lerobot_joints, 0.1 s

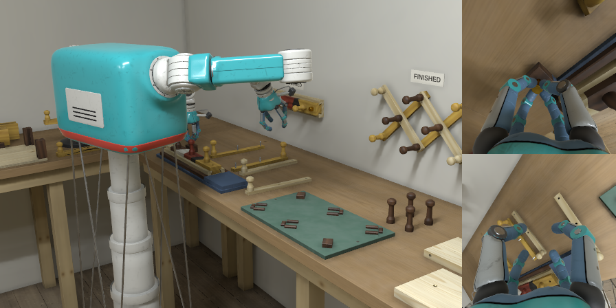R joints 70 75 -73 128 -120 72 90, 454 -283 1061, 47 -1 -88, -85 24 -46, 55, tips 0 -34 123, 35 0 123, 0 35 123, -34 0 123. L joints 60 41 -68 72 -106 77 -64, 532 252 895, 1 -1 -100, -27 -96 0, 10, tips 0 10 123, 14 0 123, 0 -13 124, -10 0 122. Torso joints 552. Base. Camera -1043 -1477 1519, 70 66 -29, 68 -73 -3
{"right_j1.pos": 69.5, "right_j2.pos": 74.8, "right_j3.pos": -72.8, "right_j4.pos": 128.5, "right_j5.pos": -120.5, "right_j6.pos": 72.2, "right_j7.pos": 89.6, "right_grip.pos": 44, "right_thumb_x.pos": 0.0, "right_thumb_y.pos": -34.3, "right_thumb_z.pos": 123.4, "right_index_x.pos": 35.0, "right_index_y.pos": 0.0, "right_index_z.pos": 122.8, "right_middle_x.pos": 0.0, "right_middle_y.pos": 34.5, "right_middle_z.pos": 123.4, "right_ring_x.pos": -34.5, "right_ring_y.pos": 0.0, "right_ring_z.pos": 123.0, "left_j1.pos": 60.2, "left_j2.pos": 41.2, "left_j3.pos": -67.8, "left_j4.pos": 72.1, "left_j5.pos": -106.0, "left_j6.pos": 77.1, "left_j7.pos": -64.3, "left_grip.pos": 8, "left_thumb_x.pos": 0.0, "left_thumb_y.pos": 9.8, "left_thumb_z.pos": 122.5, "left_index_x.pos": 13.6, "left_index_y.pos": 0.0, "left_index_z.pos": 122.9, "left_middle_x.pos": 0.0, "left_middle_y.pos": -13.3, "left_middle_z.pos": 123.9, "left_ring_x.pos": -9.8, "left_ring_y.pos": 0.0, "left_ring_z.pos": 121.8, "t1.pos": 552.4, "forward.pos": 0.0, "left.pos": 0.0, "turn_left.pos": 0.0}

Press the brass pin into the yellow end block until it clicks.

{"right_j1.pos": 69.5, "right_j2.pos": 74.8, "right_j3.pos": -72.8, "right_j4.pos": 128.5, "right_j5.pos": -120.5, "right_j6.pos": 72.2, "right_j7.pos": 89.7, "right_grip.pos": 44, "right_thumb_x.pos": 0.0, "right_thumb_y.pos": -34.4, "right_thumb_z.pos": 123.4, "right_index_x.pos": 35.2, "right_index_y.pos": 0.0, "right_index_z.pos": 123.2, "right_middle_x.pos": 0.0, "right_middle_y.pos": 34.9, "right_middle_z.pos": 123.3, "right_ring_x.pos": -34.6, "right_ring_y.pos": 0.0, "right_ring_z.pos": 122.9, "left_j1.pos": 61.0, "left_j2.pos": 42.2, "left_j3.pos": -67.4, "left_j4.pos": 73.7, "left_j5.pos": -105.4, "left_j6.pos": 78.3, "left_j7.pos": -63.7, "left_grip.pos": 0, "left_thumb_x.pos": 0.0, "left_thumb_y.pos": -20.2, "left_thumb_z.pos": 97.5, "left_index_x.pos": -28.7, "left_index_y.pos": 0.0, "left_index_z.pos": 81.3, "left_middle_x.pos": 0.0, "left_middle_y.pos": 30.2, "left_middle_z.pos": 79.2, "left_ring_x.pos": 27.8, "left_ring_y.pos": 0.0, "left_ring_z.pos": 84.2, "t1.pos": 552.4, "forward.pos": -0.2, "left.pos": 0.0, "turn_left.pos": 0.0}
